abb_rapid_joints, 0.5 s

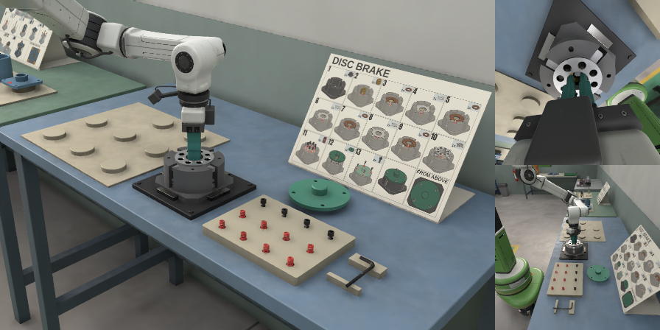R joints -40 59 101 112 -58 -93 -30, 649 -154 84, 0 0 -100, -70 -71 0, 12. Torso joints 565. Base. Camera -156 -1061 641, 66 61 -43, 69 -73 3
MoveAbsJ [-39.8,59.1,100.9,112.4,-57.6,-92.7,-30.3], vmax, fine, tool0;
g_MoveTo 11.5;
Set_torso [565.1];
Set_base [0.0,0.0,0.0];

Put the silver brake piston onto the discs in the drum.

MoveAbsJ [-40.3,57.9,102.5,110.9,-55.9,-91.1,-29.4], vmax, fine, tool0;
g_MoveTo 15.0;
